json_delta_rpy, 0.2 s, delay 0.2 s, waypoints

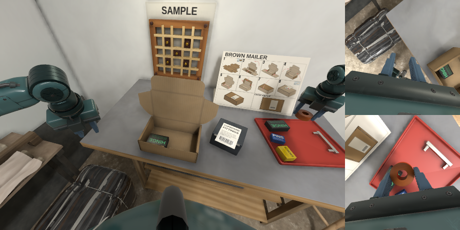R 549 -577 964, 19 -17 -97, -68 -73 -1, 53. L 411 281 1011, 22 13 -97, 46 -89 -1, 34. Base. Head 0 42. Camera 113 0 1353, 74 0 -67, 0 -100 0

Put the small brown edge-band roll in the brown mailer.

{"right": {"position": {"x": -36.0, "y": 106.8, "z": 18.1}, "rotation": {"roll": 0.3, "pitch": 0.0, "yaw": 4.6}, "grip": 0.40}, "left": {"position": {"x": 0.2, "y": 0.0, "z": 0.1}}, "base": {"forward": -0.2, "left": 0.3, "turn_left": 0.0}, "head": {"pan": 0.6, "tilt": -0.1}}
